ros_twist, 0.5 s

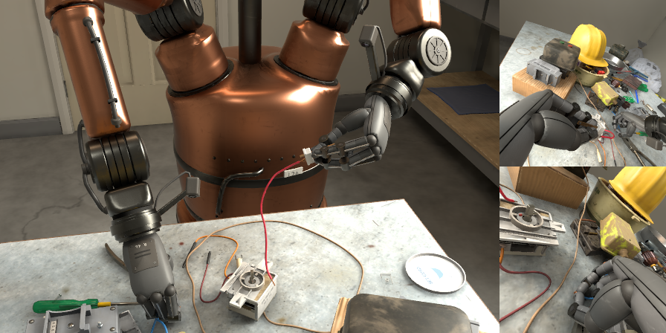R 595 -211 -1, -1 21 -98, 100 4 0, 0, tips 15 32 90, 16 43 92, 5 37 54, -8 36 48. L 518 -1 179, -5 -91 -40, -97 -6 24, 0, tips 13 -34 104, 20 -44 106, 5 -42 105, -8 -36 48. Camera 1094 -199 519, -85 15 -51, 18 98 0

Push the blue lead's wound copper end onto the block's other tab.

right_twist: {linear: {x: -0.001, y: 0.000, z: 0.046}, angular: {x: 0.00, y: 0.00, z: 0.00}}
right_gripper: {position: 0.000}
right_thumb: {thumb_x: 0.000, thumb_y: -0.001, thumb_z: 0.002}
right_index: {index_x: -0.001, index_y: 0.002, index_z: 0.001}
right_middle: {middle_x: 0.000, middle_y: 0.001, middle_z: 0.002}
right_ring: {ring_x: 0.000, ring_y: -0.002, ring_z: 0.003}
left_twist: {linear: {x: 0.000, y: 0.000, z: 0.000}, angular: {x: 0.00, y: 0.00, z: 0.00}}
left_gripper: {position: 0.000}
left_thumb: {thumb_x: 0.000, thumb_y: 0.000, thumb_z: 0.000}
left_index: {index_x: 0.000, index_y: 0.000, index_z: 0.000}
left_middle: {middle_x: 0.000, middle_y: -0.001, middle_z: 0.002}
left_ring: {ring_x: 0.000, ring_y: 0.000, ring_z: 0.000}
